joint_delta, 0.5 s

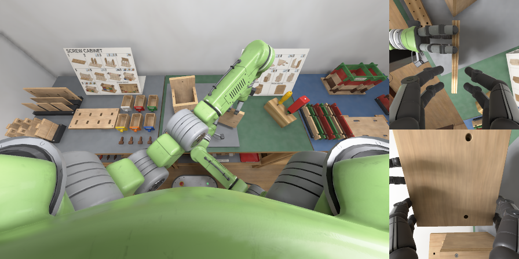R joints -45 -27 24 87 64 83 73, 487 -125 155, 91 -42 0, 0 0 -100, 126, tips 18 -83 141, 18 82 141, -18 82 141, -18 -83 141. L joints -46 28 63 21 121 147 -38, 459 -192 265, 0 0 -100, 91 -41 0, 39, tips 18 28 146, 18 -28 146, -18 -28 147, -18 28 147. Torso joints 800. Base. Head 0 65. Camera 94 -2 784, 42 0 -91, 0 -100 0

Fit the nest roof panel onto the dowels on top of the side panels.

R497502501499499503495500t500527507i500451509m500449509r500550509 L501496504500499501498499t500499500i500500500m500501500r500499500 B500500500
